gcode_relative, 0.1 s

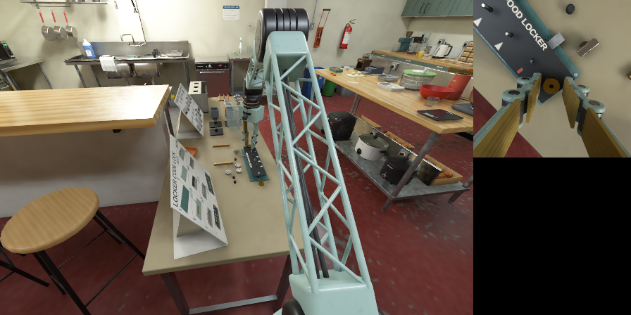R 871 -413 59, 0 0 -100, 93 36 0, 37. Base. Head -31 36. Camera 55 165 680, 69 -41 -59, -51 -86 0

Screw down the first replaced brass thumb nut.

G91 G1 X0.0 Y0.0 Z0.0 A0.0 B0.1 C1.2 S37.2
